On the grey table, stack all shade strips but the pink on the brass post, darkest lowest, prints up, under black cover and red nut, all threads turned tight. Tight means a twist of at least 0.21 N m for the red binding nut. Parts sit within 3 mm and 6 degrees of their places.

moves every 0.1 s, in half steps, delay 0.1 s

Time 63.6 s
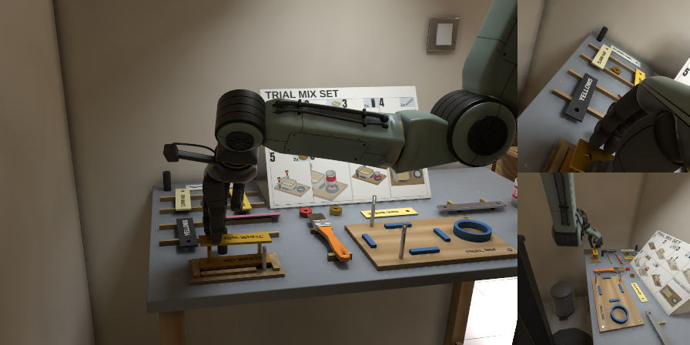C519 R479598449492600498490501599016t518538649i531570650m509576650r486552567e577545428

R500518500
R500526500
R500532500
R501536501
R500536503
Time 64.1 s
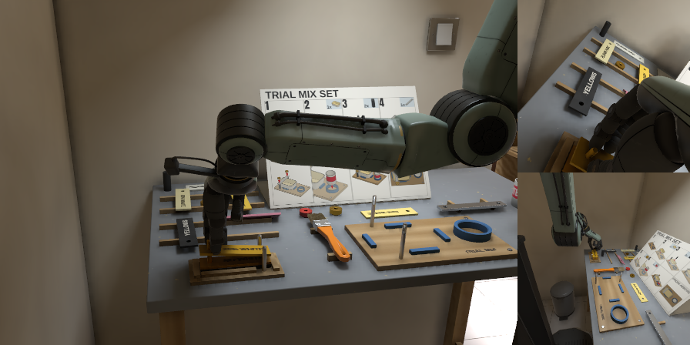C519 R480606449492600498490501599013t519539648i530565648m509577650r486552567e577545428

R499522501
R501512501
hold
hold
R500504503
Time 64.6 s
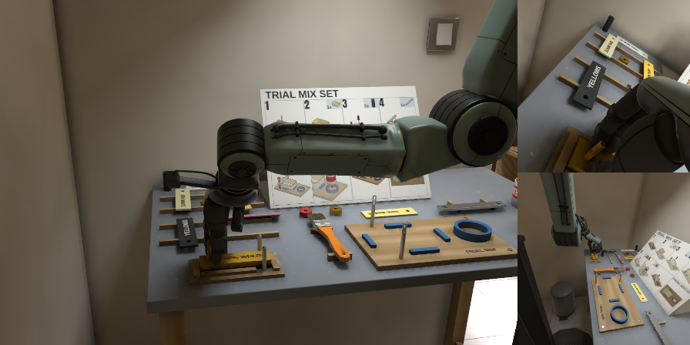C519 R480609449492600498490501599013t519539649i530565648m509576649r486552567e577545428

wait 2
Rt501506498i500505501m499499499r500498503
Rt501496499i501513501m499504500r500498506
Rt501490500m500508501r500496509
Rt501489501i501514502m500508501r500497508
Ri500511501r500499506
Rt500494501
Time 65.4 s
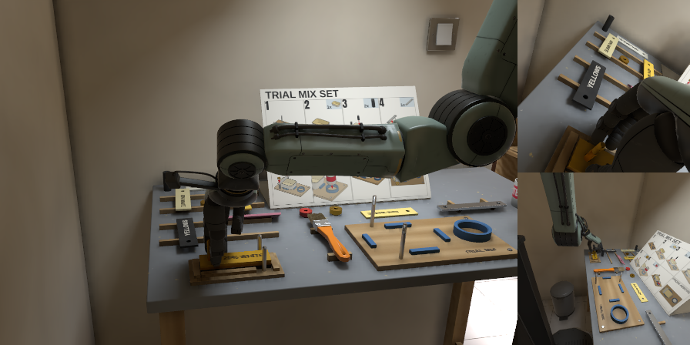C519 R480609449492600498490501599032t520531648i531580650m508584650r487548577e577545428

Rt500496500i500503500r500501502
hold
R500498500t500501500
R500496500
R500486500
